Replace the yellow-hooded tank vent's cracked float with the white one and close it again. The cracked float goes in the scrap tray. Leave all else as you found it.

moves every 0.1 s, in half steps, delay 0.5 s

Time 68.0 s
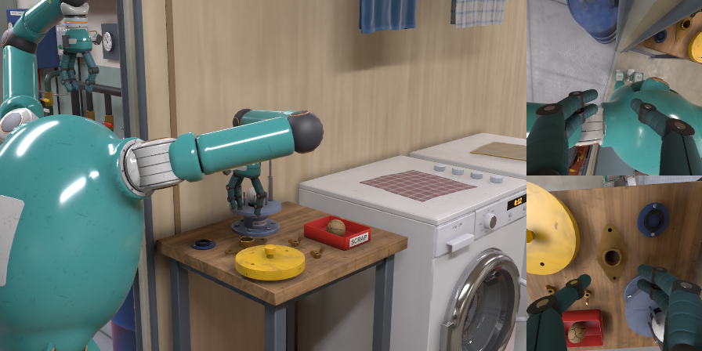C515 R488645679500600500432500573066t500458646i512541647m488540647e522577613 L380556680500600501582500443046t500532645i512469647m488469647e328531722

hold
hold
hold
R500514500500498500500t500508500i500492500m500492500
R500528500500496500500t500512500i500488500m500488500
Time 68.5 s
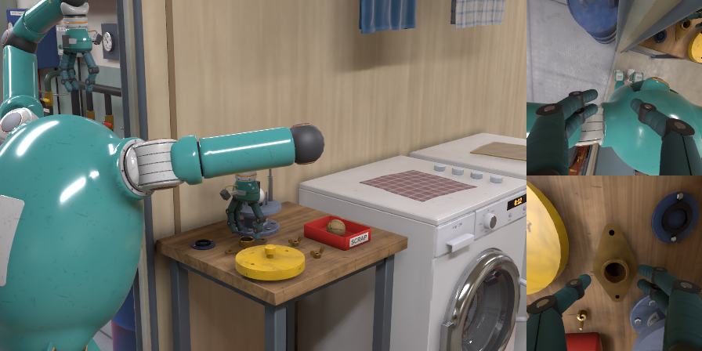C515 R487657678500600500432500573066t500458646i512541647m488540647e522581614 L380556680500600501582500443046t500532645i512469647m488469647e328531722

R498532499500496500500t500512500i500488500m500488500
R500524500t500512500i500488500m500488500
R501514498t500505499i500496499m500497499
Rt500513496i500491498m500491498
Rt500524490i500483494m500482494
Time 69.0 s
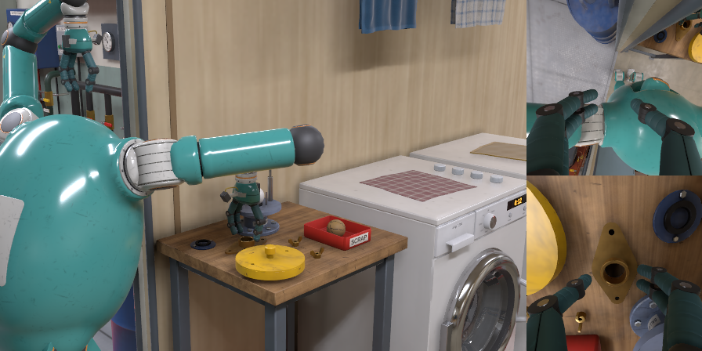C515 R487660678500600500431500572055t500464646i512535647m488535647e522582615 L380556680500600501582500443046t500532645i512469647m488469647e328531722

Rt500531487i500477492m500476492
Rt500529487
Rt500528489i500478493
R499496502t500522493i500483496m500481495
R499476502t500521493
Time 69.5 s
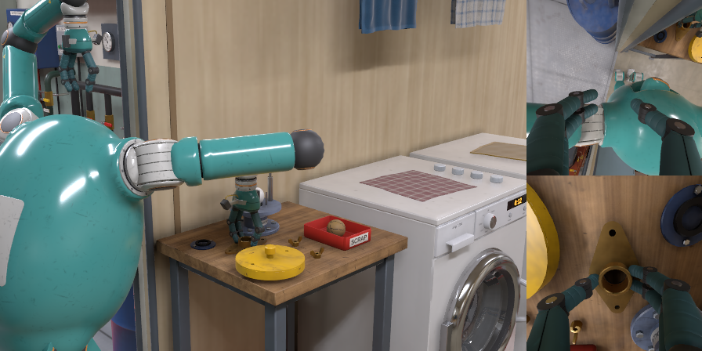C515 R487663678500600500430500572038t500473645i512527646m488528646e522584615 L380556680500600501582500443046t500532645i512469647m488469647e328531722

R499450502t500523492i500482495m500480494
R501422503t500526490i500479493m500478493
R500402504t500529488i500477492m500476492
R500394507t500530487i500476492m500474491e494450494
R502396513e492452502
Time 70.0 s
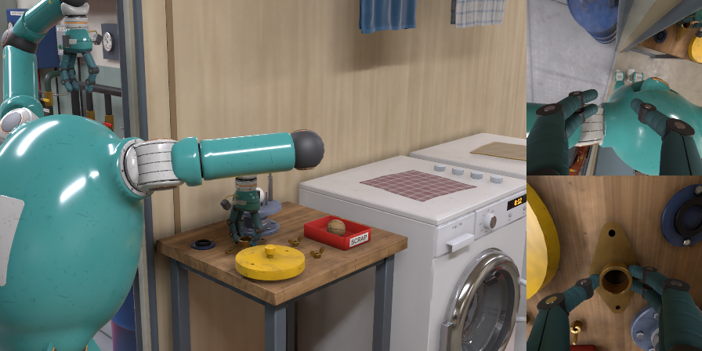C515 R487661678500600500430500572037t500473645i512527646m488528646e522583615 L380556680500600501582500443046t500532645i512469647m488469647e328531722

R502398520e490456508
R503400525
R504404535
R506408544
R507416556500502500500
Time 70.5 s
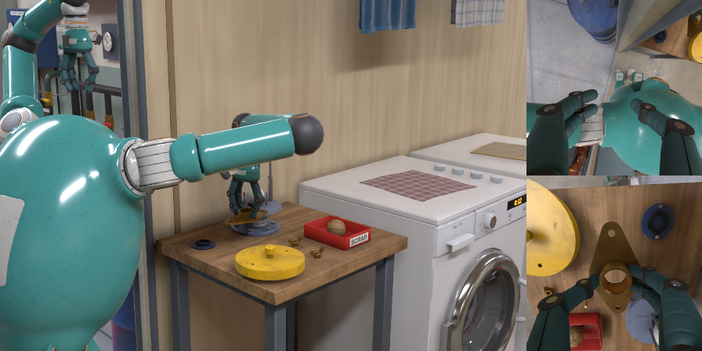C515 R488637680500600500430500572037t500473645i512526646m488527646e521572613 L380556680500600501582500443046t500532645i512469647m488469647e328531722

R509426569
R510446582e467480572
R512466590e461486577
R512492590501502498500e460498572
R513512581e462508568
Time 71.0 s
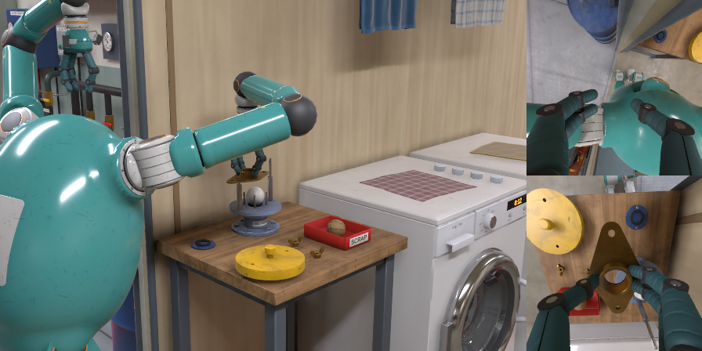C515 R489612691500600500431500572037t500473645i512526646m488527646e517564622 L380556680500600501582500443046t500532645i512469647m488469647e328531722

R509522557e474512545
R504524531e488512523
R503516511e497508508
Re501502498
hold
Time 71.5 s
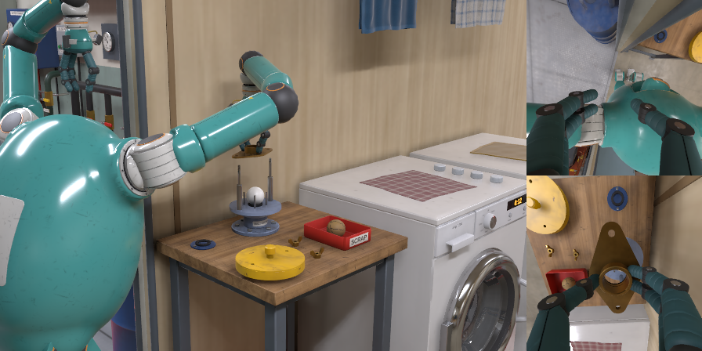C515 R492605714500600499431500573037t500473645i512526646m488527646e507562642 L380556680500600501582500443046t500532645i512469647m488469647e328531722

hold
R500498500
hold
hold
hold
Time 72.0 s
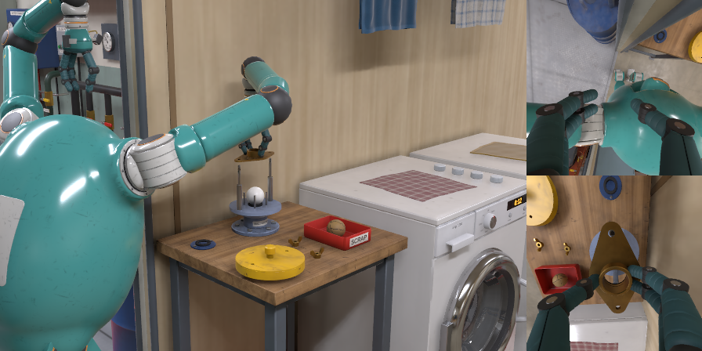C515 R493609718500600500432500573037t500473645i512526646m488527646e505564645 L380556680500600501582500443046t500532645i512469647m488469647e328531722

R500498500500502500500
R501500498500504500500
R499504497500504500500
R498508499
R500510500500502500500
R500508500
R500508500
hold
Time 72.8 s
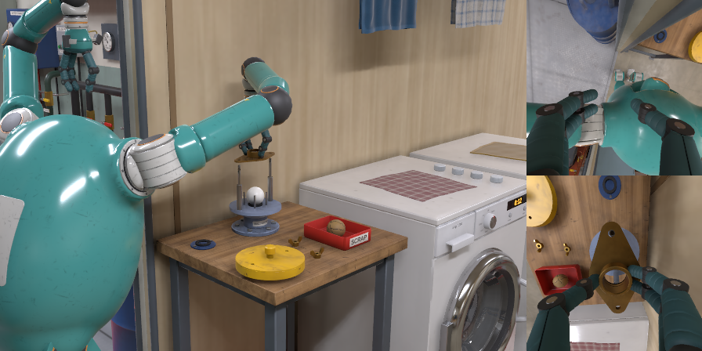C515 R493610718500600500433500574037t500473645i512526646m488527646e505564645 L380556680500600501582500443046t500532645i512469647m488469647e328531722

hold
hold
R498518499
R500542500
R501554498
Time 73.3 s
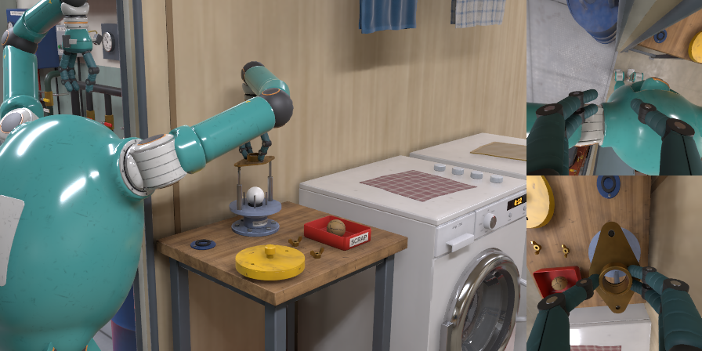C515 R493613718500600500434500575037t500473645i512526646m488527646e506565645 L380556680500600501582500443046t500532645i512469647m488469647e328531722

R500550500
R500536500
R500522500
R500508500
hold
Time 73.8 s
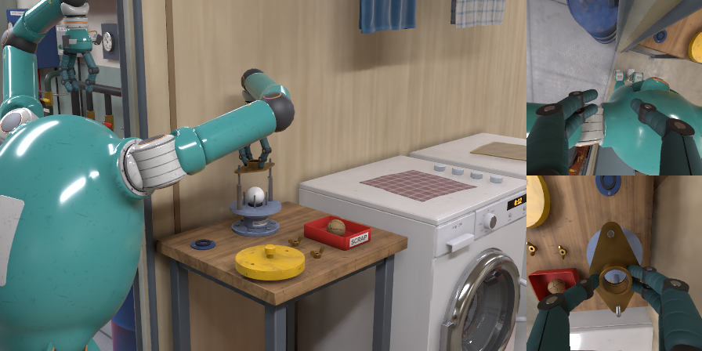C515 R493620717500600500434500575037t500473645i512526646m488527646e507569644 L380556680500600501582500443046t500532645i512469647m488469647e328531722

hold
Rt500523492i500482494m500480494
R498496499t500508498i500494499m500493499
R498494499t500499500i500501500m500501500
R500490500t500498500i500502500m500502500e497488501
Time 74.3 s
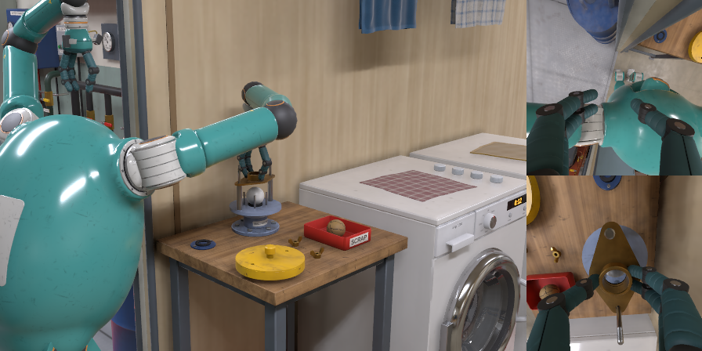C515 R493626718500600500434500575037t500473645i512526646m488527646e508572644 L380556680500600501582500443046t500532645i512469647m488469647e328531722

R500472500t500497500i500503500m500503500
R501452498t500497500i500504500m500504500
R502440489t500494500i500506500m500505500
R503438476
R506452452
R510472426
R512494409e540488417
R513508400499498502500
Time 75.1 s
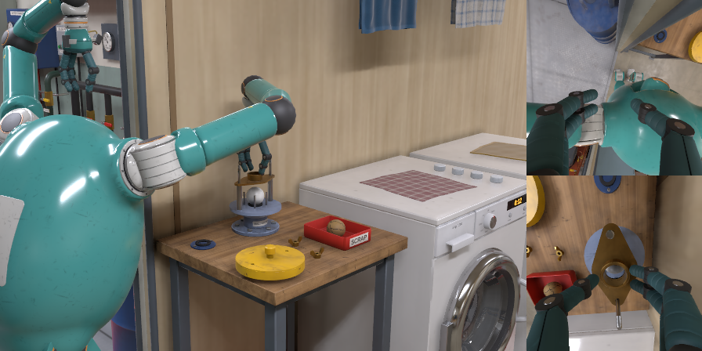C515 R493619717500600500434500575045t500469645i512530647m488531647e507567644 L380556680500600501582500443046t500532645i512469647m488469647e328531722

R513520400
R514528402
R514534405
R514538405
R513542407
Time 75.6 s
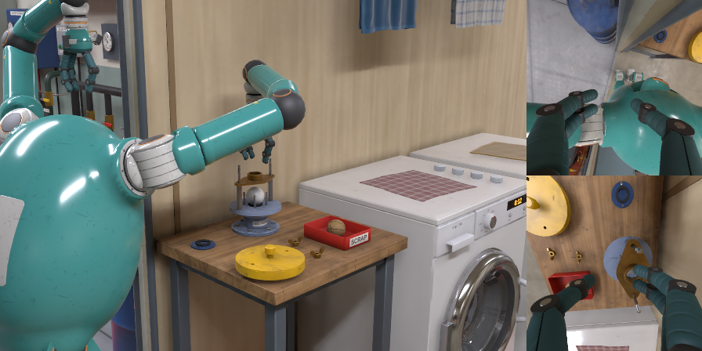C515 R495611700501600500434500575053t500465645i512534647m488534647e516564625 L380556680500600501582500443046t500532645i512469647m488469647e328531722

R512546409498498499500
R511550410
R512552413
R512556416
R512562420
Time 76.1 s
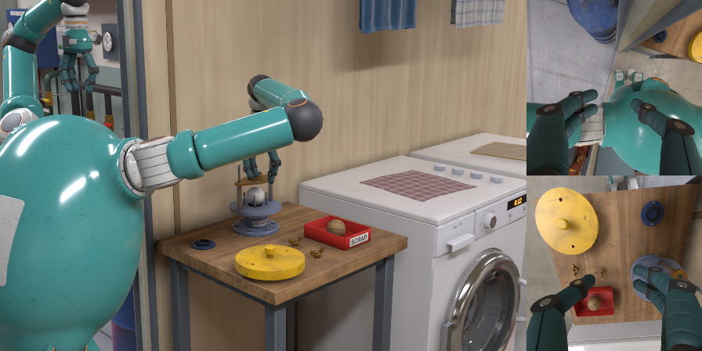C515 R499619673500600501433500574053t500465645i512534647m488534647e521567599 L380556680500600501582500443046t500532645i512469647m488469647e328531722

R510566431
R507564443
R505552465
R502536485
R500520496
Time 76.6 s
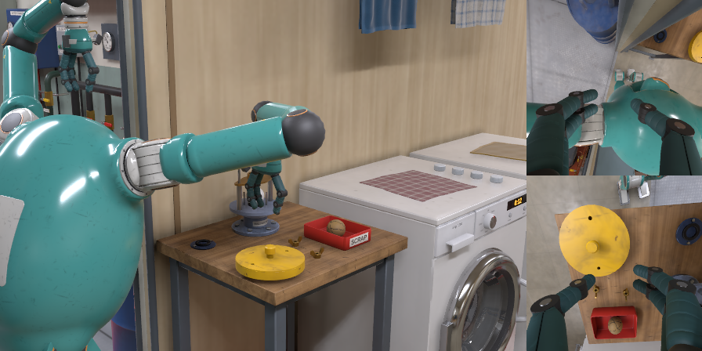C515 R502634649500600500432500574053t500465645i512534647m488534647e518567574 L380556680500600501582500443046t500532645i512469647m488469647e328531722

hold
hold
hold
hold
R501516503500496500500t500508500i500492500m500492500
